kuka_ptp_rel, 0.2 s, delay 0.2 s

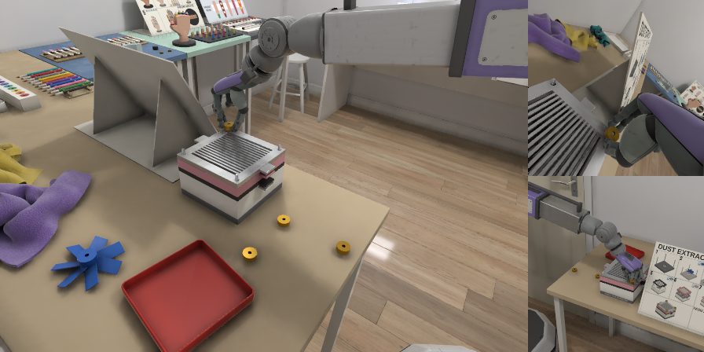R joints 4 80 166 3 -43 -6, 797 -26 878, 0 -1 -100, 100 0 0, 18, tips 17 30 121, 24 62 123, 6 63 123, -8 29 66, -17 31 57. Torso joints 695. Base. Camera 391 517 1216, 40 -71 -58, -85 -52 5

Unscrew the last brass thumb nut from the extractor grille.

PTP_REL {A1 -3.62, A2 0.16, A3 12.8, A4 -17.02, A5 -8.68, A6 31.82}
GRIP(21.0)
SET_thumb({thumb_x 0.1, thumb_y -1.8, thumb_z 0.3})
SET_index({index_x 0.3, index_y 1.4, index_z 0.2})
SET_middle({middle_x -1.0, middle_y 2.2, middle_z 0.6})
